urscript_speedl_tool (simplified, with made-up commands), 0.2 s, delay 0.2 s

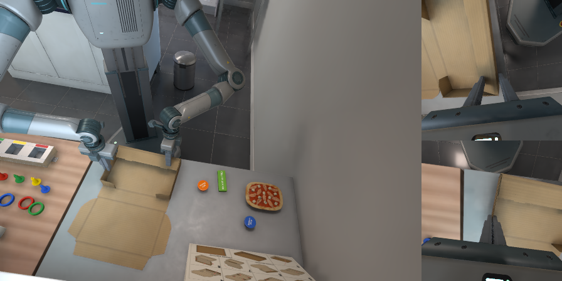R -349 910 481, 0 100 0, 99 0 -14, 3. L -79 905 539, -3 99 -13, 17 13 98, 41. Base. Camera 1757, 10 80 59, 99 -12 0

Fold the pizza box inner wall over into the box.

right: speedl(in_tool([0.000, 0.000, 0.000, 0.00, 0.00, 0.00]), a=5)
right: rq_move(255)
left: speedl(in_tool([0.001, 0.006, 0.016, -0.46, 0.01, 0.00]), a=5)
left: rq_move(190)
set_base([0.000, 0.000, 0.00])
